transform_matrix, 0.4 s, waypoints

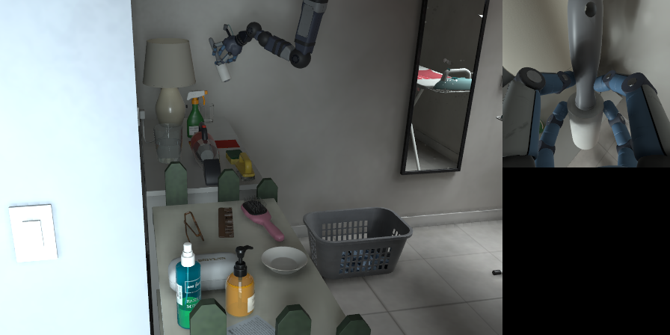R 353 -382 1232, 56 -60 -57, -79 -18 -58, 48, tips 0 -26 145, 19 3 144, 3 39 146, -41 -3 145. Base. Camera 749 2209 1668, -20 -91 -36, -98 21 2
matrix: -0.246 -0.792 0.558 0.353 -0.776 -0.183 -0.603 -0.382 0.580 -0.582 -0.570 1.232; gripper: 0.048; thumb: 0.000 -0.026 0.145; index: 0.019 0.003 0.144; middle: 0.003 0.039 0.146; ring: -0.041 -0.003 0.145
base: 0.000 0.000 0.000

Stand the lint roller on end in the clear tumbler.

matrix: -0.246 -0.793 0.558 0.354 -0.777 -0.183 -0.602 -0.382 0.579 -0.581 -0.571 1.232; gripper: 0.033; thumb: 0.000 -0.013 0.139; index: 0.008 -0.011 0.139; middle: -0.011 0.019 0.138; ring: -0.020 0.012 0.138
base: 0.000 -0.045 0.000
